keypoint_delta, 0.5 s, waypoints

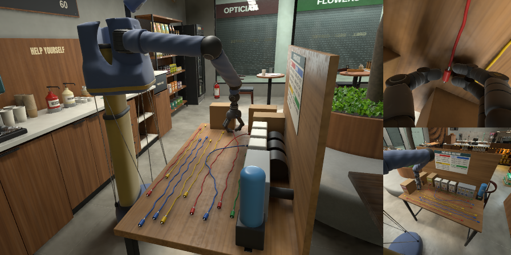R 277 623 1617, -1 100 6, -99 0 -17, 19, tips 0 -22 158, 15 20 160, -15 20 160. Base. Camera 637, -2 34 94, 100 5 0

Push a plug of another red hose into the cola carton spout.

R499515500507499501498500498t500500500i500500500m500500500 B500500500
